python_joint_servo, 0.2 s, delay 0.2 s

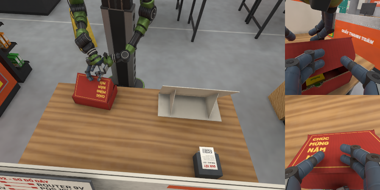R joints -28 -8 100 34 -47 90, 499 14 185, 59 6 -80, 3 -100 -6, 30, tips 0 -24 145, 12 23 146, -12 22 146. L joints -21 -19 80 106 -52 -25, 416 -21 161, 85 -50 -17, -50 -86 2, 30, tips 0 24 146, 12 -23 147, -12 -22 146. Torso joints 822. Base. Camera 1139 430 955, -60 -10 -80, -20 98 2
right.servo_j([-0.482, -0.148, 1.751, 0.595, -0.815, 1.568])
right.gripper.move(0.030)
right.move_thumb(0.000, -0.024, 0.145)
right.move_index(0.012, 0.023, 0.146)
right.move_middle(-0.012, 0.022, 0.146)
left.servo_j([-0.368, -0.331, 1.393, 1.842, -0.905, -0.438])
left.gripper.move(0.030)
left.move_thumb(0.000, 0.024, 0.146)
left.move_index(0.012, -0.023, 0.147)
left.move_middle(-0.012, -0.022, 0.146)
torso.move(0.822)
base.move(0.000, 0.000, 0.000)

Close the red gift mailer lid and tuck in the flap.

right.servo_j([-0.486, -0.153, 1.720, 0.614, -0.825, 1.582])
right.move_middle(-0.012, 0.023, 0.146)
left.servo_j([-0.356, -0.242, 1.183, 1.916, -0.950, -0.573])
left.move_middle(-0.012, -0.023, 0.147)
